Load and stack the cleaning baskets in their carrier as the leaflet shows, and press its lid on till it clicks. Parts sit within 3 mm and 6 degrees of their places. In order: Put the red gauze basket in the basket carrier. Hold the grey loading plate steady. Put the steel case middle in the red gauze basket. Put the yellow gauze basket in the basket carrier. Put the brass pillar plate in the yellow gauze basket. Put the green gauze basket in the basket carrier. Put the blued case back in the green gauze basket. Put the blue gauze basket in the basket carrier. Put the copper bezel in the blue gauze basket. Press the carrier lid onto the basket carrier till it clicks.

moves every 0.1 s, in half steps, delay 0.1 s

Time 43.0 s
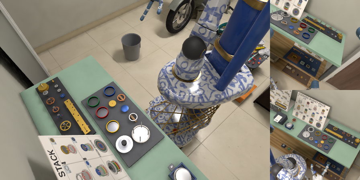C556 R508614446447530421421516559142t500418647i571541647m429541647e594568440

hold
R498500499
R493500493504500498500
R484500484508498491500e494494491
R472500473514496487500e491492489
R462500467520496485500e485486483
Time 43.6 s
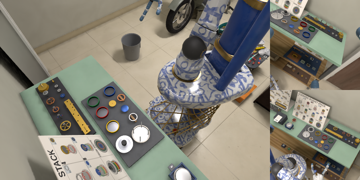C556 R507614445449534421421516559142t500418647i571541647m429541647e593567439

R453500455527496482500e481480475
R444502444532498481500e478478468
R437504437537498482500e473478462
R432506426540500484500e471478458
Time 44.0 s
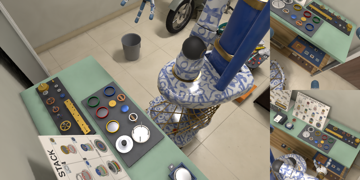C556 R496615434458557430421514560142t500418647i571541647m429541647e588562432

R429506417543500486500e469478454
R425508407545500492500e467478453
R425510397544500496500e465480452
R429512385541500504500e465484452
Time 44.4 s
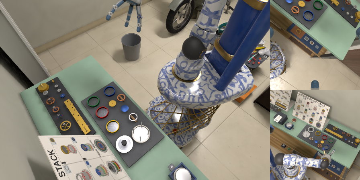C556 R483617419464578449421504562142t500418647i571541647m429541647e582558424

R434512374538498509500e467488453
R441514364531494514500e467490453
R451516357525490517500e467492456
R463518356517488517500e470494460
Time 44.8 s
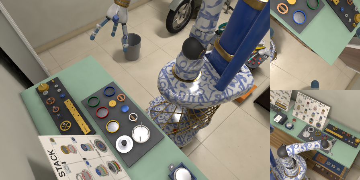C556 R469621393461588471420484558142t500418647i571541647m429541647e574555414

R477518358512486518500e473496465
R490518367505486518500e478498468
R502518377500486514500
R507516395499486512500
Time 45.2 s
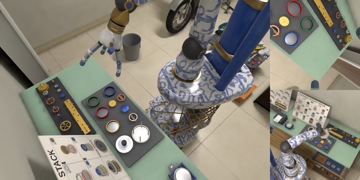C556 R463625364454586477418469548142t500418647i571541647m429541647e567554405

R509512416499488509500
R509508441497492505500
R507506466496494502500
R504502488
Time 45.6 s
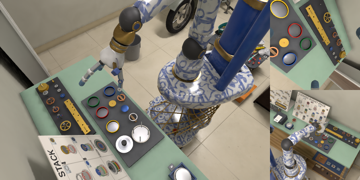C556 R465627345451583473417464542142t500418647i571541647m429541647e564554402

R501500498499500502500
hold
R500498500
R498502499501500498500t500503500i498499500m502499500
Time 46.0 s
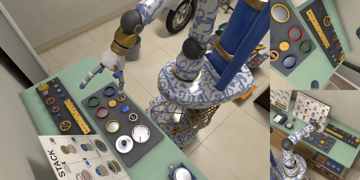C556 R465628343450582471417464542142t500418647i571541647m429541647e564554402

R489516495506500492500t500508500i493496500m507496500
R479532488511500481500t500512500i490494500m510494500
R473540486515500471500t500510500i491495500m509495500
R471540485517500468500t500508500i491495500m509495500
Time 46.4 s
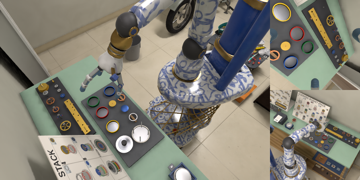C556 R464631342456586475414468540131t500426647i564537647m436537647e559555398

R474538485517500468500t500506500i491495500m509495500
R474538485520500468500t500505500i491495500m509495500e410532455
R473540486520500468500t500506500i491495500m509495500e407542455
R473544486518500466500t500507500i491495500m509495500
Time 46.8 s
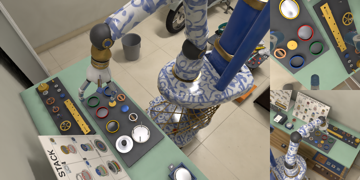C556 R459640339478597487408484537108t500436647i553530647m447530647e541560388

R481544489515500471500t500508500i491494500m509494500
R488540492512500479500t500508500i490494500m510494500
R494526498507500490500t500508500i496498500m504498500
R498510499t500508500i496498500m504498500
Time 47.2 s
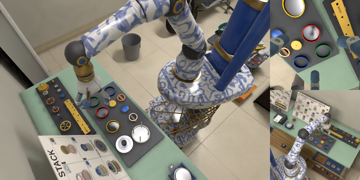C556 R455649337499600499407499536085t500445647i542524647m458524647e525570379

R500500500t500508500
Rt500504500
Rt500501499
R502506501t500505499i492495498m508495498
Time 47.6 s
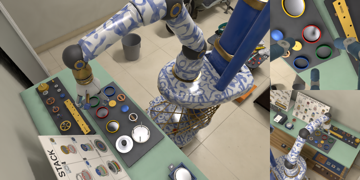C556 R455650337500600500407500536073t500454647i538522647m462522647e523571378

R503526502t500501500i499499500m501499500
R506548502t500502500
R508562503
R508568503
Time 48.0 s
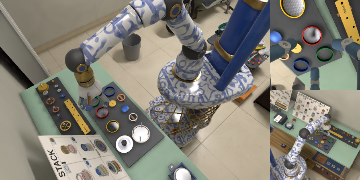C556 R455656338500600500407500536068t500457646i536520647m464520647e523571378

R508572503
R506570502
R503562502
R502548501
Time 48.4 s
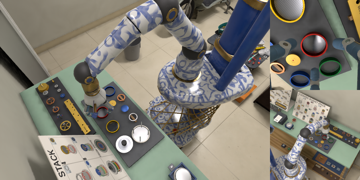C556 R457671338500600500407500536069t500457646i537521647m463521647e520574376

R500524500
hold
hold
Rt500501500i498499499m502499499
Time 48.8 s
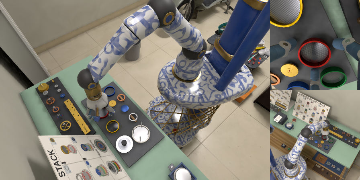C556 R457677338500600500407500536068t500457646i537521647m463521647e519575375

Rt500506500i495497499m505497499
Rt500511500
Rt500505500i496498500m504498500
Rt500505500i496498500m504498500
Rt500499500i496498500m499500500
